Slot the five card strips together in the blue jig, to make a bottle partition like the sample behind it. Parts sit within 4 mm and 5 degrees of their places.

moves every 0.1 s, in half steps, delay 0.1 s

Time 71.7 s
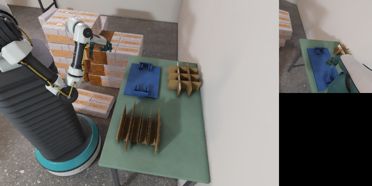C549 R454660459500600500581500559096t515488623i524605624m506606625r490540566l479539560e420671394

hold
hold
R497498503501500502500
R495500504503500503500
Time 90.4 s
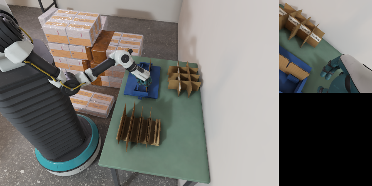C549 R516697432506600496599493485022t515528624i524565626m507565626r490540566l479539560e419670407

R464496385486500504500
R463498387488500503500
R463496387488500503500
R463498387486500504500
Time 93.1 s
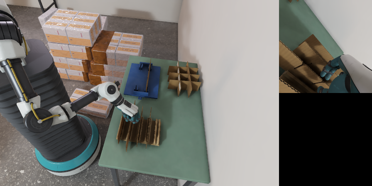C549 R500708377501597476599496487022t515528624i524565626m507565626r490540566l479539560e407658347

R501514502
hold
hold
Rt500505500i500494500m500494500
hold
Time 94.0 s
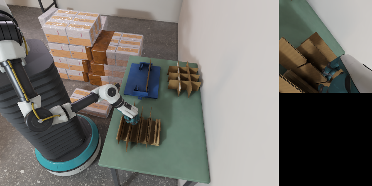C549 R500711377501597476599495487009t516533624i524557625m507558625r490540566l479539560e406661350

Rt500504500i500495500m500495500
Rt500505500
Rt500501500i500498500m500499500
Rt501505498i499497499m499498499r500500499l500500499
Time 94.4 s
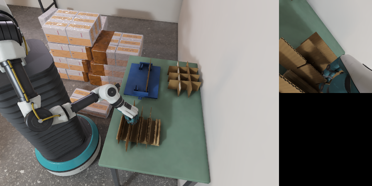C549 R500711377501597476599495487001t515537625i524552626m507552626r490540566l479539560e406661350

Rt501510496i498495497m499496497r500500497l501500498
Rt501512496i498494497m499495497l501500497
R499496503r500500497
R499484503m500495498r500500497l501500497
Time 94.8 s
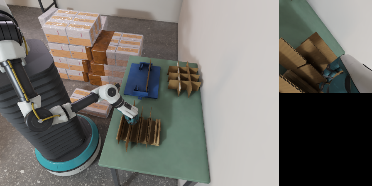C549 R500711377501597476599495487000t515538624i524552625m506552625r490540564l479539558e406661350

R499470503r500500497
R500452500r500500497l501501498
R499444503r500500497l500500498
R499446503
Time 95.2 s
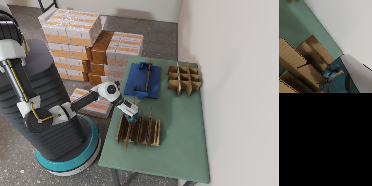C549 R500705377502597476599495487000t515538624i524552625m506552625r491540560l480539554e407658347

R497460503r499501498l500500498
R499478503
R499490503498502501500
Rr500501499l500501499
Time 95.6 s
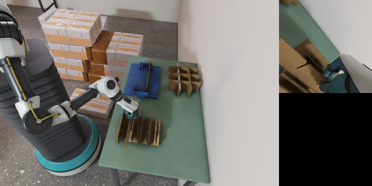C549 R500699377501597475599495487000t515538624i524552625m506552625r490541558l479539552e411652342

hold
hold
R504496518r500501499l500501499
R506496537
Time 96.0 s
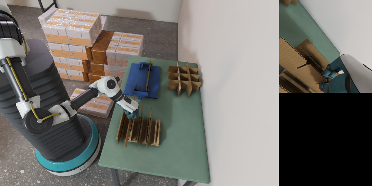C549 R500699377501597475599495486000t515538624i524552625m506552625r490541557l479540552e411653343

R510496568
R512496591498500501500
R517494611
R515494618
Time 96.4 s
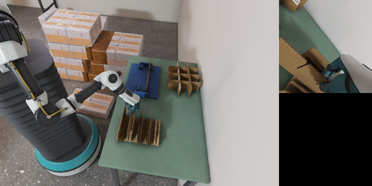C549 R502698390501597475599496486000t515538624i524552625m506552625r490542556l478541551e410665359

R514494621498500501500
R513496617
R513496617
R513496617
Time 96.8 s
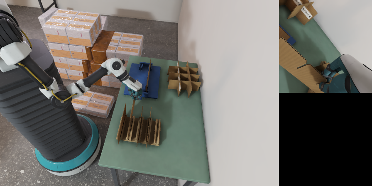C549 R505698412500597474599496486000t515538624i524552625m506552625r490542556l478541551e412674390

R513494617
R512494615
R510494616
R510494616
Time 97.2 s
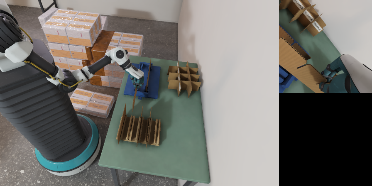C549 R507698431500596474599496486000t515538624i524552625m506552625r490542556l478541551e414672413

R509494619
R510494616
R508496617
R507500615
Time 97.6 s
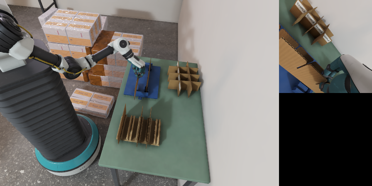C549 R510697456500596474599496486000t515538624i524552625m506552625r490542556l478541551e416664431

R506512607
R505522594
R503524571
R501518546
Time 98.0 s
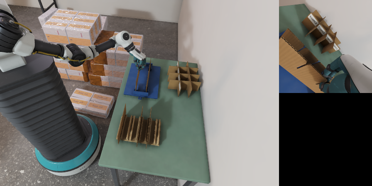C549 R511700474500596473599496486000t515538624i524552625m506552625r490542556l478541551e421653443

R499508522
hold
hold
hold
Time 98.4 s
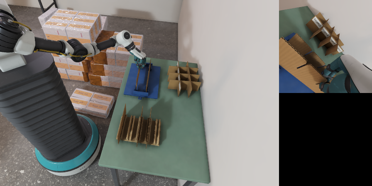C549 R512702480500597474599496486000t515538624i524552625m506552625r490542556l478541551e424648447

Rt500511496r500501500l500501500
hold
hold
hold
R495502498499502498500
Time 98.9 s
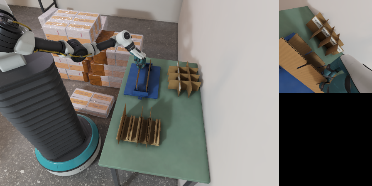C549 R512702480500597474599496486000t515538624i524552625m506552625r490543556l478542551e424648447

R495506498498504496500
R495512498
R497514497501502497500
R496512495504500498500
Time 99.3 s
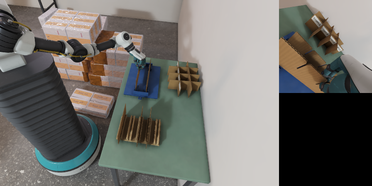C549 R512704479501596473599495484000t515538624i524552625m506552625r490543556l478542551e424648447

R496510491506500499500
R497506493
R497508493
R497512497
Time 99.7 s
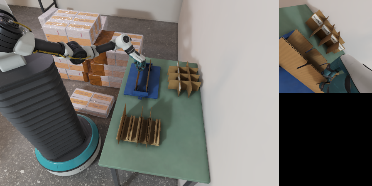C549 R512707478501597476599495484000t515538624i524552625m506552625r490543556l478542551e423651445

R496516502496500500500
R497518503494500501500
R498514505494500501500
R499508503
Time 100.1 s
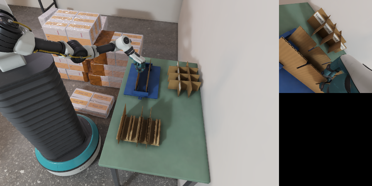C549 R512710478501597474599495484000t515539624i524552625m506552625r490543556l478542551e424649446

hold
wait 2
Rt500505498i499497499m500497498
Rt499500500i500499500m500499500
Rt500498500i500502500m500502500
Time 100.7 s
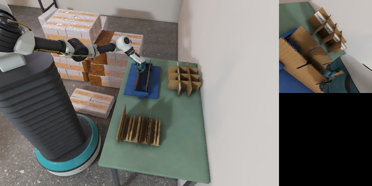C549 R512711479501596473599495484000t514538624i524552625m507552625r490543556l478542551e425647447

Rt500496500i500506500m500505500
Rt500490500i501513500m500512500r500499502l500499501
Rt501490500i500512500m500512500r500498504l500500503
Rt501495500i500507500m500508500r500499503l500499503
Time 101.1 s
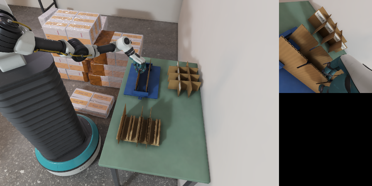C549 R512712478501596473599495484014t514531624i524560625m507560625r490542557l478541551e425647447

Rr500499506l501498506
R496484500
R496466500r500499505l500500503
R494444492m500499500l500500502
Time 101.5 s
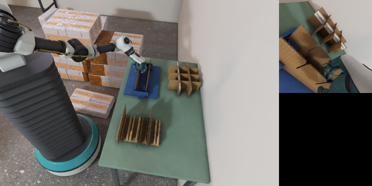C549 R512710478501596473599495484022t515528624i524565625m507565625r490541564l479539558e425648446

R491426475498500501500
R484430446496500500500r500500501
R476450412494498501500
R469476387492498501500
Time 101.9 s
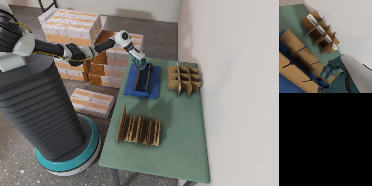C549 R510698472501596472599494485021t515528624i524565625m507565625r490540566l478539559e420653444

R469486376490500502500l501500501
R468492374490500502500
R469494376490500502500
R468498379492500501500
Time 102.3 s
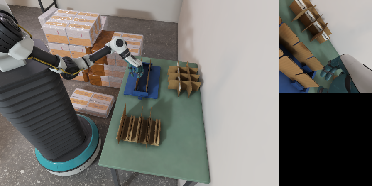C549 R505696452500595468599495486021t515528624i524565625m507564625r490540566l479539560e413666431

R470496378492500501500
R468496379492500501500
R467496377490500502500
R468496379490500502500
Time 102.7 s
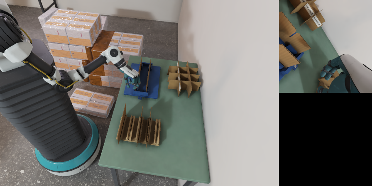C549 R499696426500593463599495486021t515528624i524565625m507564625r490540566l479539560e407674414

R469498376490500502500
R470498378492498501500
R468502379492498501500
R469506382492500501500
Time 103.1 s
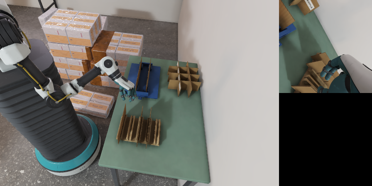C549 R493696402499591458599495488021t515528624i524565625m507564625r490540566l479539560e404677392

R470512389492500501500
R476514406494500501500
R481514434494500501500
R490508463
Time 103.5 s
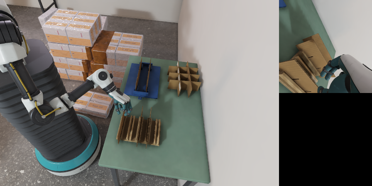C549 R489699383499589454599496488021t515528624i524565625m507564625r490540566l479539560e400671364

R496504486498500501500
hold
hold
hold
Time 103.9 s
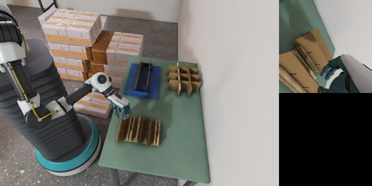C549 R488700378498588453599496488021t515528624i524565625m507564625r490540566l479539560e399668357

hold
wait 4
R500510504
R500524504
R500538504
